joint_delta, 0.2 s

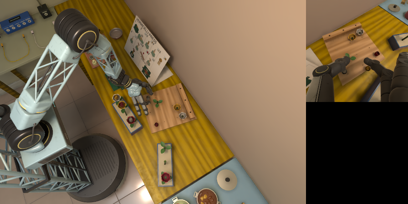R joints -12 51 6 124 68 -42 78, 668 23 174, 46 -46 -76, -69 -73 2, 40, tips 0 -33 176, 30 120 161, 0 31 178, -30 122 159. Torso joints 715. Base. Camera 468 -498 1401, 16 36 -92, 87 -49 -4

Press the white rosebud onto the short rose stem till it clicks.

R479547510454518492498501t500500500i500504496m500500500r500504497 B500500500
